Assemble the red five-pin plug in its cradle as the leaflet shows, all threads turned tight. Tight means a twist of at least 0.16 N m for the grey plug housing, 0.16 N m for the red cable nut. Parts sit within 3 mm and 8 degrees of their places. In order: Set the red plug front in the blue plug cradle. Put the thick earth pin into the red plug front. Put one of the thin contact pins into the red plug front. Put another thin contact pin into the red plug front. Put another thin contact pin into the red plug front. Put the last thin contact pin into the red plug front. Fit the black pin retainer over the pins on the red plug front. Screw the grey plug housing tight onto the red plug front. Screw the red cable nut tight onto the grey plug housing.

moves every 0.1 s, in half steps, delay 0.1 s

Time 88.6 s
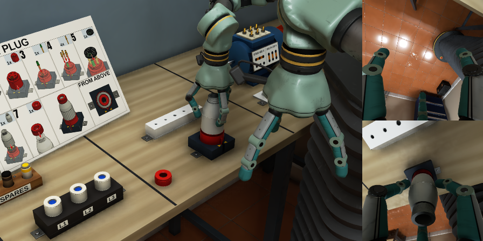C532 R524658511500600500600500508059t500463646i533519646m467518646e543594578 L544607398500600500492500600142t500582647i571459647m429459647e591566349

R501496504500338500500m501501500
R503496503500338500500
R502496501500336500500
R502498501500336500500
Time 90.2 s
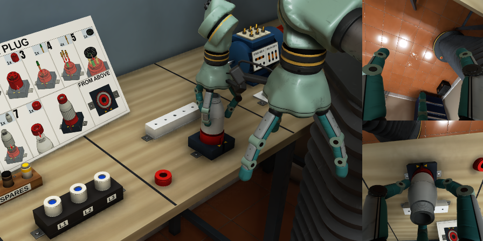C532 R524658511500600500405500467059t500463646i533519646m467519646e540570573 L544607398500600500492500600142t500582647i571459647m429459647e591566349

hold
R501498504500474500500i496498500
Rt500507499i492495498m508496498
Rt500521494i476486490m523487489
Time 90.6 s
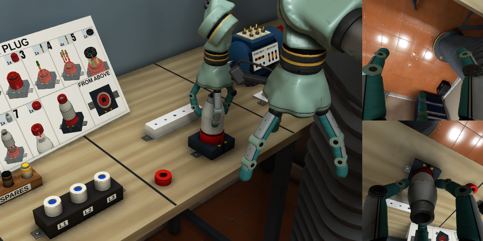C532 R524658511500600500420500440058t500461647i532519647m470517647e540568572 L544607398500600500492500600142t500582647i571459647m429459647e591566349

Rt500531487i463478479m536480478
Rt500530487i462478477m537480477
R502496501t500527489i465479480m533482481
R502496501500516500500t500525491i467481483m531483483
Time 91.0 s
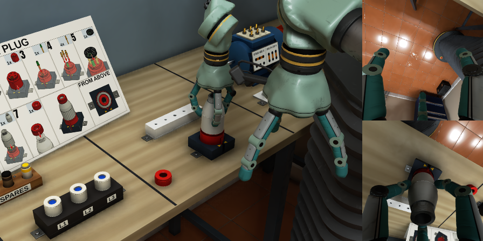C532 R524658511500600500421500439052t500466646i530518646m472516646e540569573 L544607398500600500492500600142t500582647i571459647m429459647e591566349

R502496501500542500500t500523491i468481484m530483484
R502496501500580500500i469482484m529484484
R502496501500616500500t500522492i470482485m529484485
R502496501500640500500i469482485
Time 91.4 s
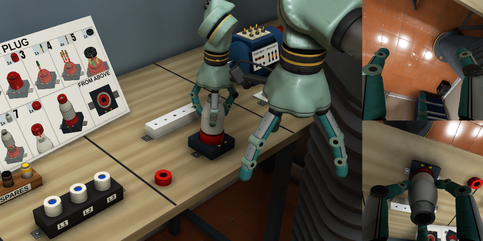C532 R524658511500600500406500467053t500465646i531518646m472516646e540570573 L544607398500600500492500600142t500582647i571459647m429459647e591566349

R502496501500654500500
R502498501500660500500e501540512
R502498501500662500500
R502498501501664502500
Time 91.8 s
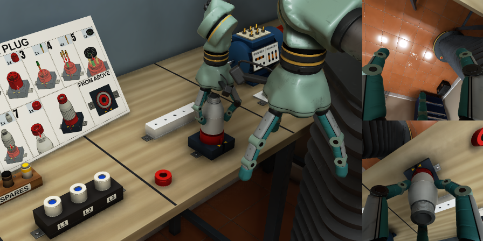C532 R524658511501600500411500546053t500465646i530518646m472516646e541576575 L544607398500600500492500600142t500582647i571459647m429459647e591566349

R501498502501664502500
R501498502501664502500
R501498502500664500500i469483485m529485486
R501498502500662500500
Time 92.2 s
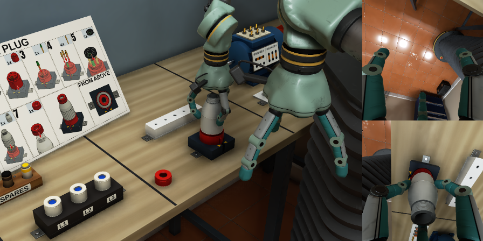C532 R524658511501600500477500597053t500465646i530518646m472516646e541581577 L544607398500600500492500600142t500582647i571459647m429459647e591566349

R501498502501662502500
R501498502501662502500
R502498501501664502500
R501498502501664502500
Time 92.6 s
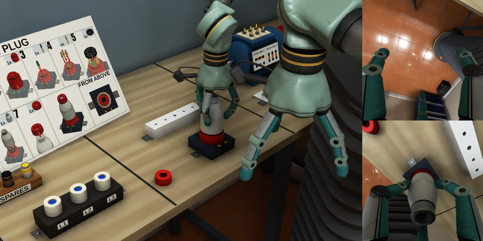C532 R524658511501600500558499581053t500465646i530518646m472516646e542588578 L544607398500600500492500600142t500582647i571459647m429459647e591566349

R501498502501664502500e507552504
R501498504501664502500
R503498503501664502500
R503498503500664500500
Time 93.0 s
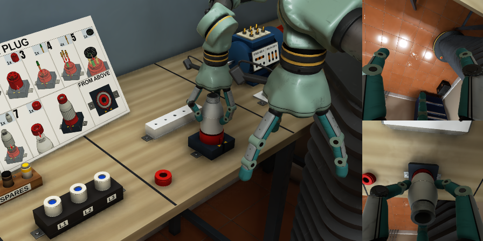C532 R524658511500600500600500509053t500465646i530518646m472516646e543595579 L544607398500600500492500600142t500582647i571459647m429459647e591566349

R503498503500662500500t500521492i469484485m529486486
R503498503500662500500
R502498501502662499500
R502500501502650499500
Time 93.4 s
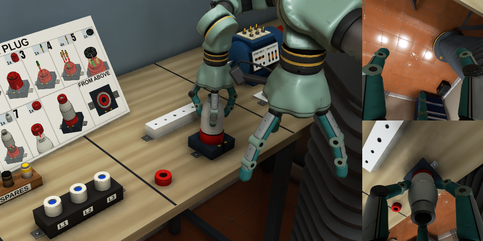C532 R524658511500600499572499431053t500465646i530519646m472516646e545603579 L544607398500600500492500600142t500582647i571459647m429459647e591566349

R502498501502628499500
R503498503500594500500
R503498503500556500500
hold
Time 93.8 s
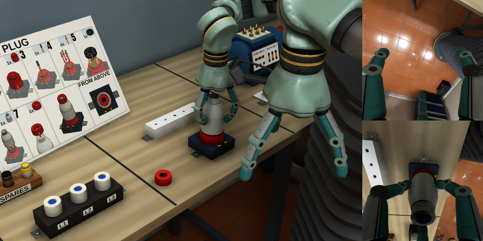C532 R524658511500600499522499402053t500466646i530519646m472516646e546608578 L544607398500600500492500600142t500582647i571459647m429459647e591566349

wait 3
Ri468483484m530486485
hold
hold
Rt500511497i483491494m516493494
Rt500499500i499500500m501500500
Rt500498500i501501500m499501500
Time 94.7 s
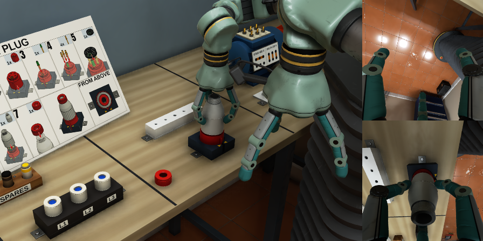C532 R524658511500600500518500402055t500464646i531520646m470517646e546608578 L544607398500600500492500600142t500582647i571459647m429459647e591566349

Rt500497500i502501500m498501500
Rt500498500i502501500
hold
R502498501500484500500t500501500i501500500
R502498501500456500500t500501500
R502498501500420500500
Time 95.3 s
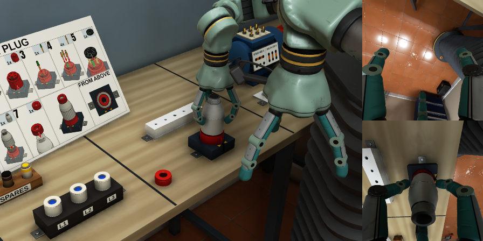C532 R524658511500600500521500402059t500463646i533521646m468518646e545607578 L544607398500600500492500600142t500582647i571459647m429459647e591566349

R502498501500384500500
R502496501500360500500
R502496501500346500500
R501496502498342501500
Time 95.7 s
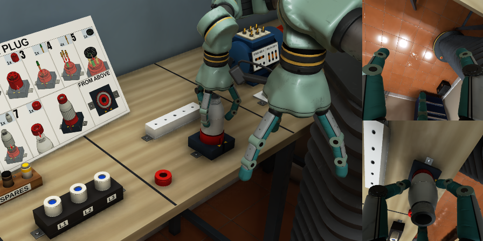C532 R524658511500600500572500430059t500463646i533521646m468518646e544601578 L544607398500600500492500600142t500582647i571459647m429459647e591566349

R501496502498338501500
R501498504498338501500
R503498503500338500500
R503498503500338500500
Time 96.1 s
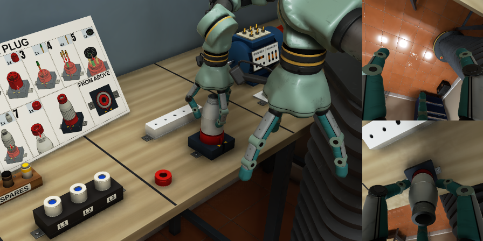C532 R524658511500600500600500508059t500463646i533521646m468518646e543594579 L544607398500600500492500600142t500582647i571459647m429459647e591566349

R502496501500336500500m502500500
R502496501500336500500
R501496502500336500500
R501498502500338500500
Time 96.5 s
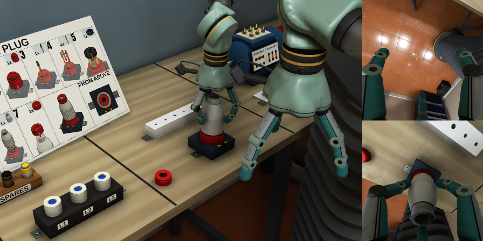C532 R524658511500600500559499580059t500463646i533521646m468518646e542586577 L544607398500600500492500600142t500582647i571459647m429459647e591566349

R501498504500338500500
R503498503500338500500m502500499
R503498503500336500500m503500499e496472493
R502498501499336498500
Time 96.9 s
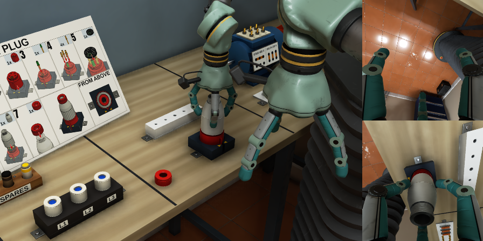C532 R524658511500600501479499598059t500463646i533521646m468518646e541580576 L544607398500600500492500600142t500582647i571459647m429459647e591566349

R502496501499336498500
R501498502499338498500
R501498502500338500500
R502498501500338500500
